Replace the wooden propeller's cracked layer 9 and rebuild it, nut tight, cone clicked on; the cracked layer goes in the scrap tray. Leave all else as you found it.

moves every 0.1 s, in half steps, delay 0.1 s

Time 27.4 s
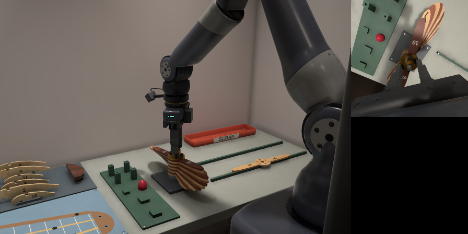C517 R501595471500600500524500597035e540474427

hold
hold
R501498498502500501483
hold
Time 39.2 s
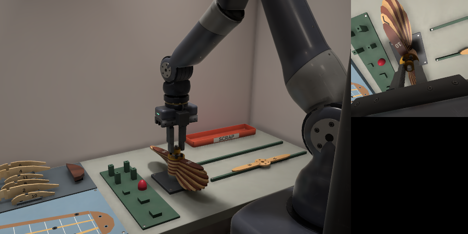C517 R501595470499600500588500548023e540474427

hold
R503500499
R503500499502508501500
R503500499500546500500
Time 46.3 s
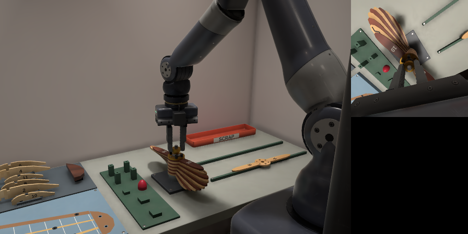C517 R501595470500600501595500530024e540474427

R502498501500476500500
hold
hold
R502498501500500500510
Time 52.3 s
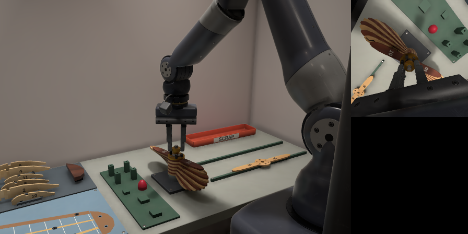C517 R501595471500600501400500504025e540474427

R503496499500390500500
R503496499500388500500
R503496499502390501500
R504496499502390501500
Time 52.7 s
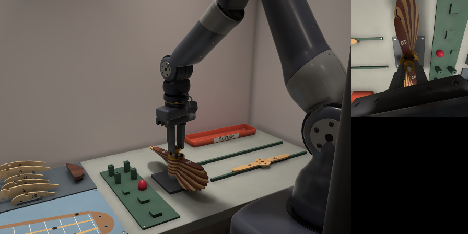C517 R501595471499600500436500423025e540474427

R504496499503388499500
R504496499503390499500
R504496499503388499500
R504496499501388498500
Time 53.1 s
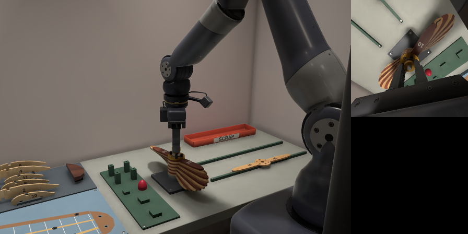C517 R501594470499600500513501401025e541474427

R504496499503388499500
R504496499502390501500
R504496501500390500500
R504496501500390500500
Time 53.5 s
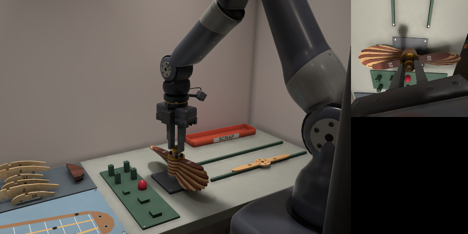C517 R501594470499600500582501443025e541474427

R504496501502388501500
R502496501502388501500
R502498501503396499500
R502498501502436501500
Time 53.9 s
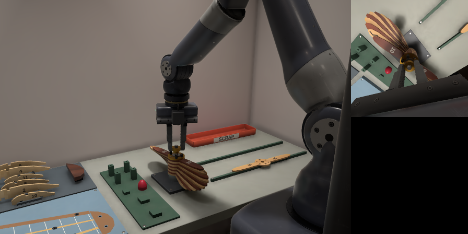C517 R501594470499600500598501521025e541474427

R502498501500478500500
R502498501500496500500
hold
hold
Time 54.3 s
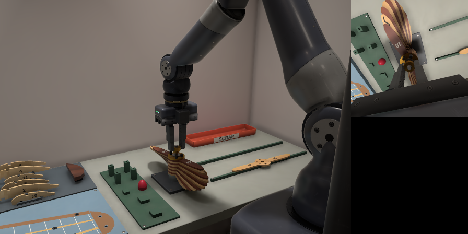C517 R501594471500600500588500548025e541474427

R503486499500514500500
R503474499500528500500
R503462499500532500500
R499458496500534500500
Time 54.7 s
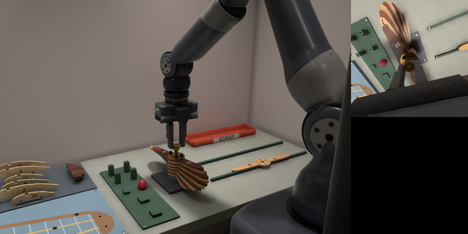C517 R501591471500600501592500539025e542473426

R489462482500532500500
R476472463500532500500
R465484447500534500500
R459496438500534500500
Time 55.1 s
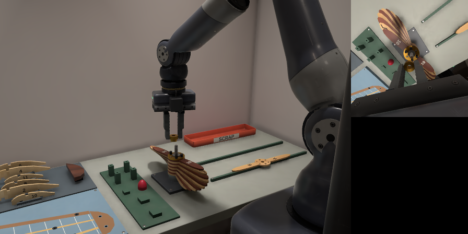C517 R499584468500600501598500518025e544470420

R456502435499532502500
R456506435499532502500
R458518440497534501500
R463534446498532499500
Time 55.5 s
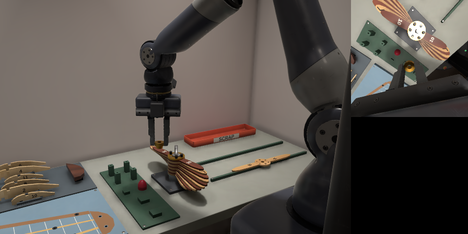C517 R488584453500600501600501490025e540470415

R470552457500532500500
R479564466500532500500
R486574477499534502500
R492572487499534502500
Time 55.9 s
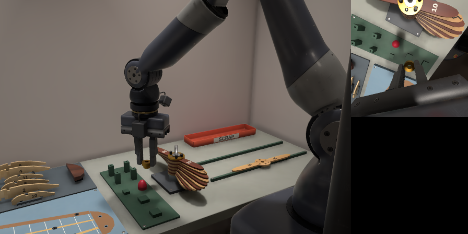C517 R481595443500600501594500466025e531474414

R498562493499534502500
R501548498500532500500
R502534501500526500500
R500526500500522500500
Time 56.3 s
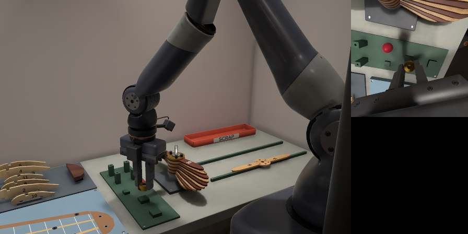C517 R480608441500600501583500444025e523480418

R502518501500520500500
R502512501500516500500
R502506501499510502500
hold
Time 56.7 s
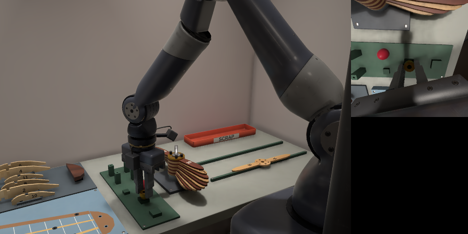C517 R480613442500600500574500432025e520483419

hold
R503500499500500500513
hold
hold
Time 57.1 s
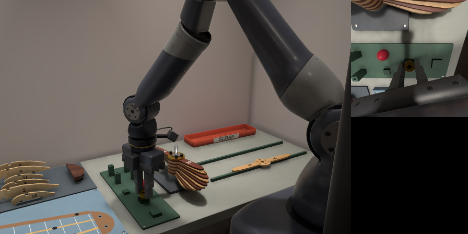C517 R480613442499600500572501431025e520483419

hold
hold
hold
R502484501
R502470501500502500478
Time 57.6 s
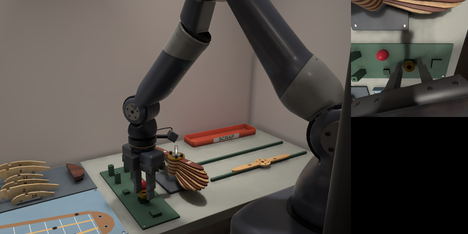C517 R480613441500600500572501431038e520483419

R504452501500514500500
R508442502500526500500
R512430508500534500500
R518428516500534500500
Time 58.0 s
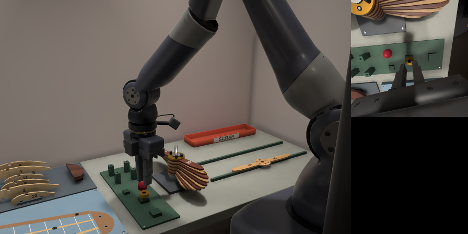C517 R481603442499600501563501422016e526478417

R527432528500534500500
R536444537500534500500
R545458544500534500500
R551474550500534500500
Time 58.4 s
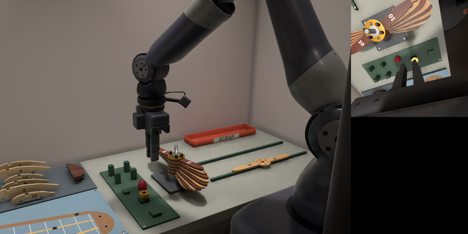C517 R487589448499600501541501409016e536471415

R556488556500536500500
R555496558500536500500
R555500558500534500500
R552502553500532500500
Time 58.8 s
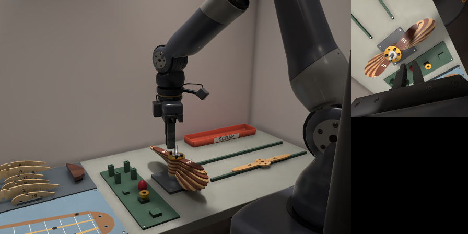C517 R498587460499600500515500401016e543469418

R542512541500534500500
R526524525501532498500
R513536513501520498500
R505540504
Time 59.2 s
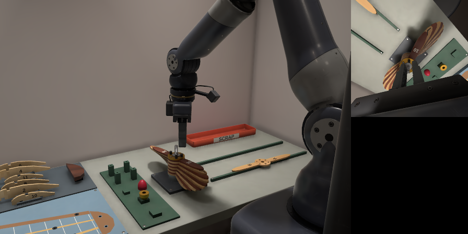C517 R506591468500600500492500400016e545471423

R501534498
R501526498
hold
hold
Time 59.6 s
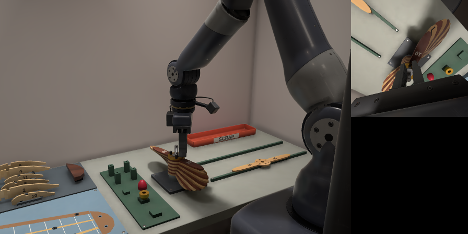C517 R506598468500600500490500400016e542474427

hold
R503500499500500500491
hold
hold
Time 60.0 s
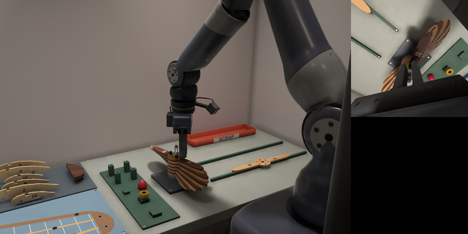C517 R506598468500600500490500400009e542474427

hold
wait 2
R500480500
R500458500
R503444499
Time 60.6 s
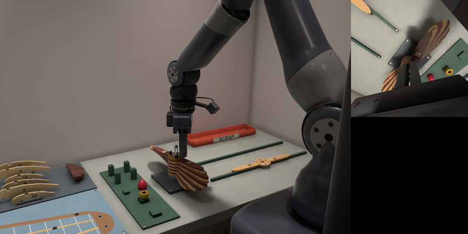C517 R506596468500600500490500400007e542473426

R503438499
R502430501
R496426501
R474438502
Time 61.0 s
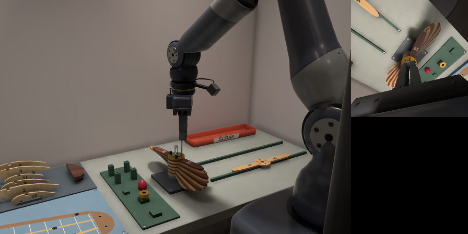C517 R506583468500600501490501400007e548468420

R446456504
R420478506
R406496505
R401512508
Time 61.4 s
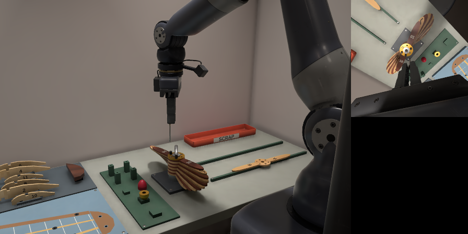C517 R495573469500600501490501400007e546469419

R407528508
R427552506
R444574505
R470576503
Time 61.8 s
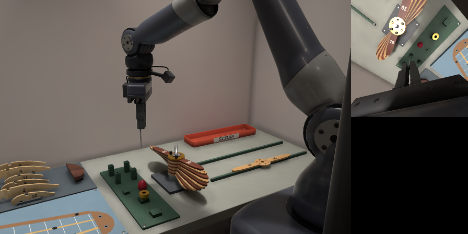C517 R475579471501600500490500400007e532478424

R487568502
R498538499
hold
hold
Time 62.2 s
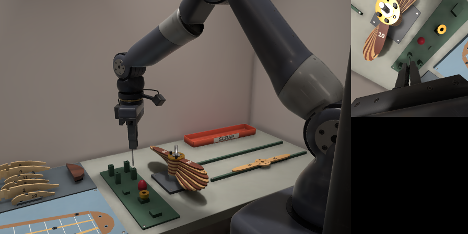C517 R471593471500600500490500400007e524485429

hold
hold
R504502501
R504506501
R504508501
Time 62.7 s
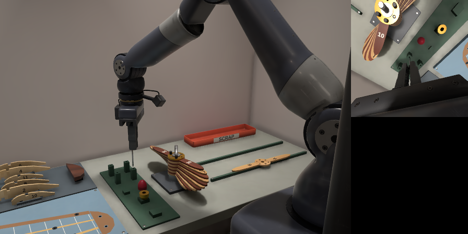C517 R471593471500600500490500400007e525485429

R502506501
R502506501
R503506499
hold
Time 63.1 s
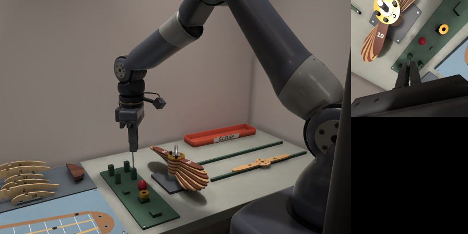C517 R471595472500600500490500400007e524485429

R503500499
hold
hold
R502516501
R500532500
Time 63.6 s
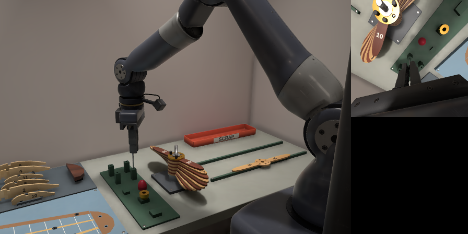C517 R471596472500600501490500400007e524486429

R500536500
R500524500501500503508
R503514499
R503502499500500500500
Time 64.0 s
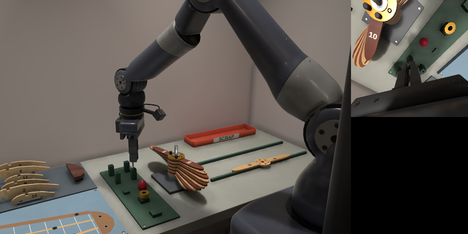C517 R471603472500600501490501400007e521489431

hold
hold
hold
hold
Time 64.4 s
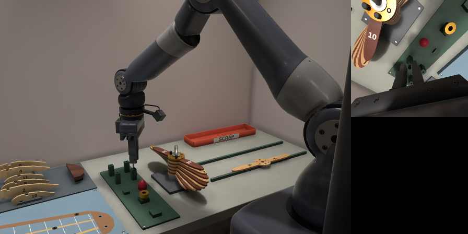C517 R471603472500600500490500400015e521489431

R502484501
R503468499
R511446499
R523434499
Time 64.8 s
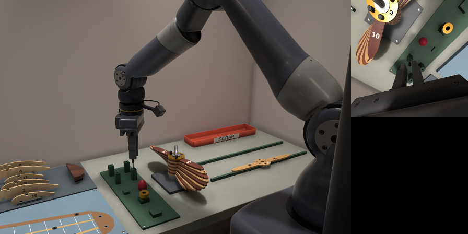C517 R471599471500600501490501400015e522488431

R547436503
R572454504
R589474505
R591494506
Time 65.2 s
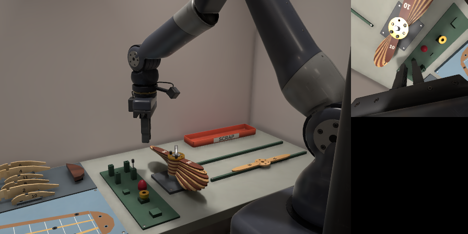C517 R482587472499600501490501400015e532479427

R577512504
R554524503
R527536500
R508540501
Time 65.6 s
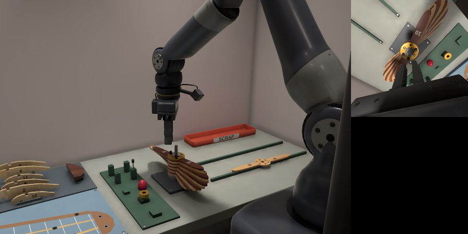C517 R496590473499600500490500400015e539475427

R503536499
R502524501
R502512501
R500504500
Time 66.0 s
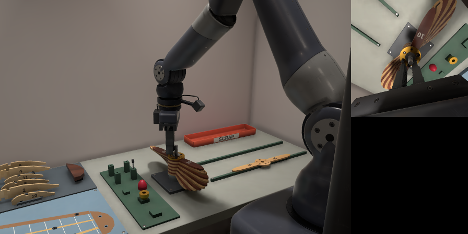C517 R497598473500600500490500400015e537477430

hold
R503498499500500500492
hold
hold
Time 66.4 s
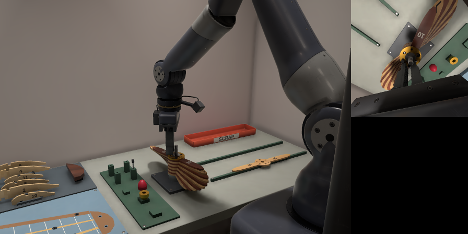C517 R497598473500600500490500400008e537478430

hold
hold
R500498500500500500497
hold
hold
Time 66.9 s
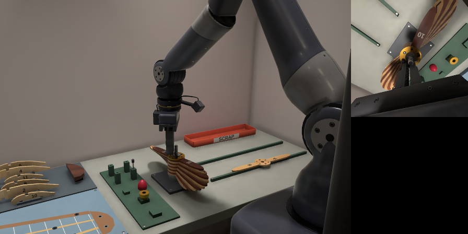C517 R497598473500600500490500400006e537478430

R503500499
R503496499
R503472499
R503446499
R503424499
R498416499500502500500
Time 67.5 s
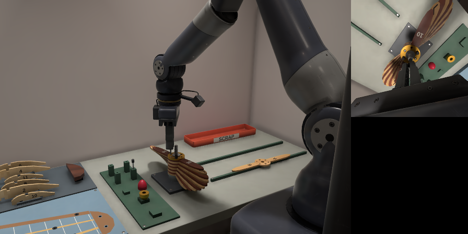C517 R497592473500600500490500400006e539475428

R483432501500514500500
R463456503500528500500
R441478506500536500500
R428492508500538500500
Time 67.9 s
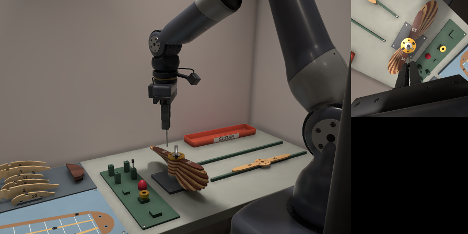C517 R493578473500600501480501402006e542472423

R422500506500538500500
R422500506499536502500
R422502506499536502500
R424506507499536502500
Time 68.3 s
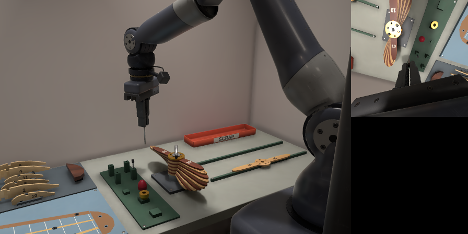C517 R476577475500600501454501411006e532478426

R424516507500536500500
R430526507500536500500
R441542506499536502500
R455554504501536503500
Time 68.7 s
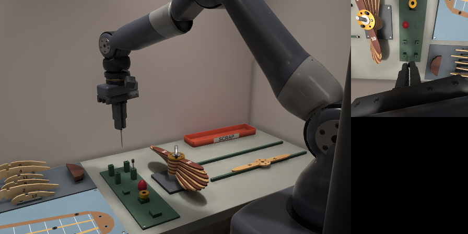C517 R459581477501600500432501427006e521488430

R474554502502536501500
R489542501500534500500
R499524502499522502500
hold
